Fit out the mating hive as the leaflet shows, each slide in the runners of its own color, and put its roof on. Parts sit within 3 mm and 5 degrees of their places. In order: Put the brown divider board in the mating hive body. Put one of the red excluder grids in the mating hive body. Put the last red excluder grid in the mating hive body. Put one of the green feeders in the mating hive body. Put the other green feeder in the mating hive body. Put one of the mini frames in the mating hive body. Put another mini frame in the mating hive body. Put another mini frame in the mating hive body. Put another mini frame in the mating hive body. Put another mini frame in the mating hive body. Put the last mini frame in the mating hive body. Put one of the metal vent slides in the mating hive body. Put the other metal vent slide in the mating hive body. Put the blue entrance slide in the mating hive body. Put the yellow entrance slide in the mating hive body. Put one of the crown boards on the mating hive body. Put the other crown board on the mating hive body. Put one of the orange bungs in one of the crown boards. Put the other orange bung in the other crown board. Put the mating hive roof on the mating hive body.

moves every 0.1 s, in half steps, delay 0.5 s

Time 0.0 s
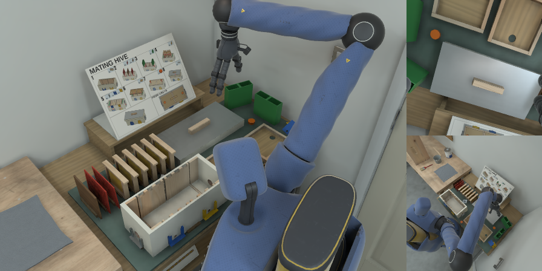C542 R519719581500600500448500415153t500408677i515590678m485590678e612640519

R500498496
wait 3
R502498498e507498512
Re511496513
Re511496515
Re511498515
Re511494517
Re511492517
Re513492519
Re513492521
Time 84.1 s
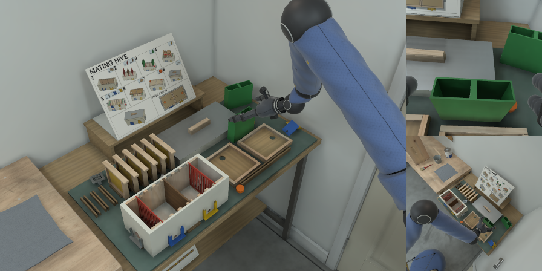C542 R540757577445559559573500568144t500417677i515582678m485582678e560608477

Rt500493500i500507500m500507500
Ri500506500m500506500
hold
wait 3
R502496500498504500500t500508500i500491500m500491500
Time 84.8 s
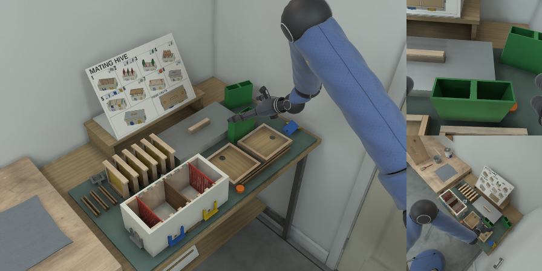C542 R540757577445559559573500568153t500409677i515589678m485589678e560608477

R502496500496508500500t500512500i500488500m500488500
R500496498492514497500t500511500i500489500m500488500
R498496500488520495500t500509499i500490499m500489499
R496494500486524495500t500507500i500489500m500489500e472488464
R498494500486526493500t500506500i500489500m500488500
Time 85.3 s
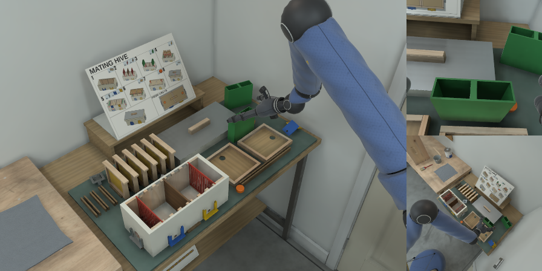C542 R540757577446559560574500567153t500410677i515589679m485589678e560607476

R498496500486528493500t500506500i500488500m500488500
R498496502486528493500t500506500i500489500m500488500
R498496502486526493500t500507500i500489500m500488500
R496494500486526493500t500508500i500489500m500488500
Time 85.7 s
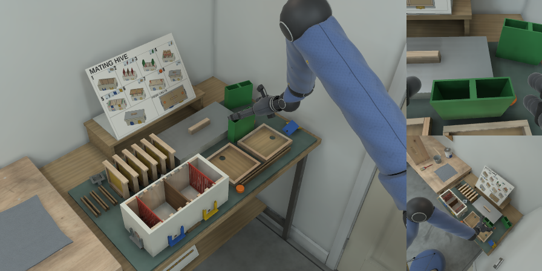C542 R540757578455565561582503557126t500424677i515573678m485572678e557604470

R498494500484526493500t500509500i500488500m500488500
R498496500484526493500t500509499i500488497m500488494
R496496502486526493500t500509500i500488492m500488489
R498496502486526493500t500509500i500488486m500487483
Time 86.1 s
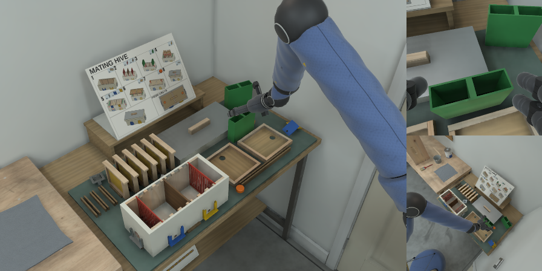C542 R539757578470573561592504540105t500431677i515560678m485558678e553601463

R498496504486526495500t500510500i500488485m500490487
R498496504484526499500t500511494i500496492m500497492
R500498502484526501500t500512489i500497495m500497498
R500498502484524503500t500512485i500498498
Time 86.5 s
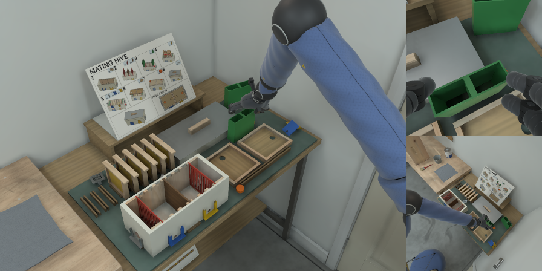C542 R538757578485581557598503521079t500442677i515544675m485542673e551600459

R498498504484524505500t500511488i500500499m500499500
R498500504484526505500t500506499i500497498m500497499
R500500504484526505500t500496503i500499500m500499500e514518535
R500500504484524507500t500499498m500500501
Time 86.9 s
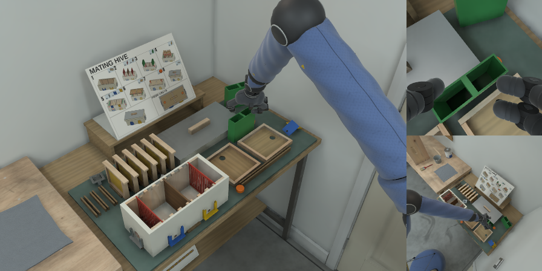C542 R538757579497587548600503501056t500456672i515534662m485533660e552600460

R500500504484524507500t500502494
R500498502484524507500t500503496i500498499m500499499
R500500504486526507500t500506498i500494498m500495498
R502500504486526507500t500499500i500499499m500499499
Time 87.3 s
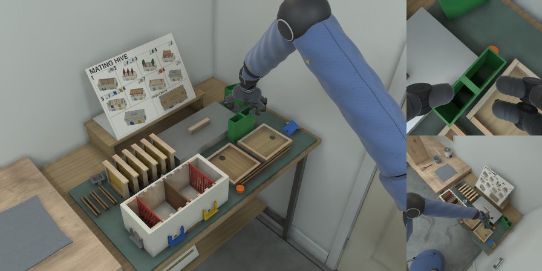C542 R537758580503593537598505480046t500463665i515532660m485531660e556600465

R500500504484524507500t500501500i500501501m500502501
R500500504484524507500t500499500i500503501m500503501
R502500504484526505500
R502500504484526505500
